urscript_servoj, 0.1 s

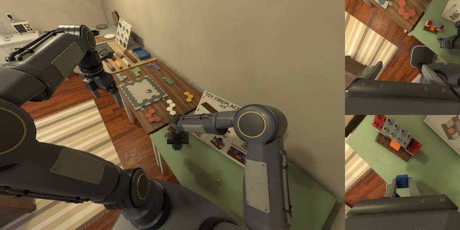R joints -37 64 16 89 -38 50 50, 362 155 83, 0 0 -100, 45 -90 0, 30. L joints 25 -10 -1 91 -18 90 -28, 285 439 401, 0 0 -100, 0 -100 0, 110. Torso joints 554. Base. Camera 42 35 764, 59 27 -76, 42 -91 0
servoj([-0.6478, 1.1188, 0.2750, 1.5511, -0.6574, 0.8731, 0.8669]) # right
rq_move(185) # right
servoj([0.4395, -0.1730, -0.0181, 1.5853, -0.3157, 1.5700, -0.4826]) # left
rq_move(0) # left
set_torso([0.554])
set_base([0.000, 0.000, 0.0000])

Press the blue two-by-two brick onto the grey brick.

servoj([-0.6614, 1.1396, 0.2484, 1.4263, -0.5979, 0.9396, 0.9501]) # right
rq_move(255) # right
set_base([0.000, 0.000, -0.0002])
